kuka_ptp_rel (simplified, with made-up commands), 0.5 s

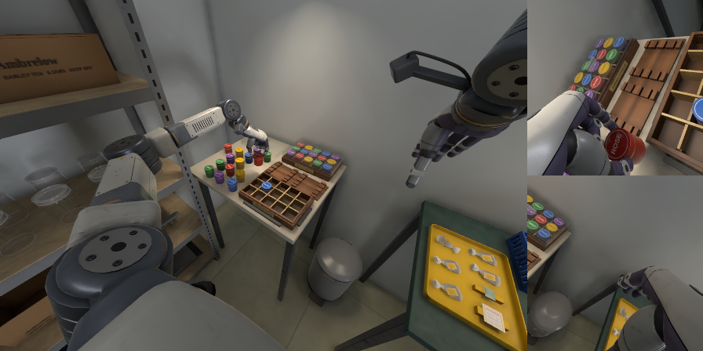R joints 117 21 -85 101 -99 93 -101, 519 0 336, 0 0 -100, 100 0 0, 96, tips 15 -12 123, 21 106 124, 4 106 125, -13 107 122, -28 104 102. L joints 69 72 -62 77 101 -65 -35, 586 477 123, 0 1 -100, -83 56 1, 22, tips 15 -21 124, 15 -72 125, 6 -43 65, -10 -41 57, -22 -41 52. Torso joints 644. Base. Camera 115 55 545, 58 49 -65, 64 -77 0

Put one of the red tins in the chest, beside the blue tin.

R: PTP_REL {A1 0.18, A2 -0.10, A3 0.12, A4 -0.29, A5 0.19, A6 0.13, A7 -0.21}
L: PTP_REL {A1 -2.52, A2 11.61, A3 -2.78, A4 24.44, A5 1.48, A6 6.46, A7 7.15}
L: GRIP(7.2)
L: SET_middle({middle_x 0.0, middle_y -1.0, middle_z -1.5})
L: SET_ring({ring_x -0.9, ring_y -1.2, ring_z -1.1})
L: SET_little({little_x -0.5, little_y -1.3, little_z -1.2})
SET_torso({t1 -2.3})
